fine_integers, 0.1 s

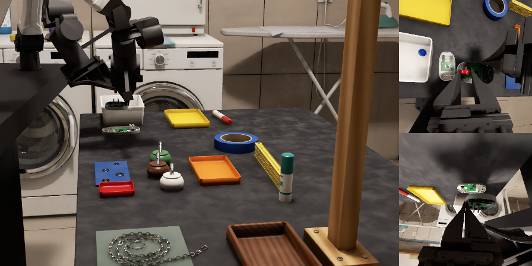R 409 -108 109, -2 62 -79, -100 -5 -2, 1. L 369 -52 140, 55 -10 -83, 30 -90 31, 23. Camera 540 -1569 443, 4 96 -27, 100 -3 2
40851,-10818,10883,-18932,17797,6335,100,36869,-5173,14025,27479,5735,8026,2285

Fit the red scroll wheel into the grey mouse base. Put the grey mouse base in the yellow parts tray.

40852,-10819,10886,-18922,17792,6323,0,37005,-5395,14124,27468,5642,7992,1285
